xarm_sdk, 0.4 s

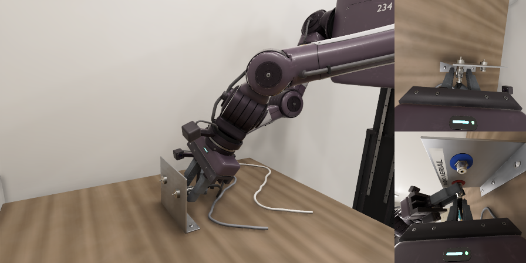R 641 40 875, 51 85 -12, 1 -14 -99, 9. L 678 50 878, 35 -35 -87, 8 -91 40, 28. Camera 861 511 1133, -38 -89 -25, -92 39 2
right.set_servo_cartesian([641.3, 40.4, 875.4, -96.8, -4.6, -30.6])
right.set_gripper_position(71)
left.set_servo_cartesian([677.5, 50.4, 877.9, 155.0, -17.0, 12.9])
left.set_gripper_position(220)

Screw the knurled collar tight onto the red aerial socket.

right.set_servo_cartesian([641.9, 40.0, 875.3, -96.8, -4.6, -30.9])
right.set_gripper_position(0)
left.set_servo_cartesian([677.8, 50.5, 876.2, 119.2, -9.6, 21.4])
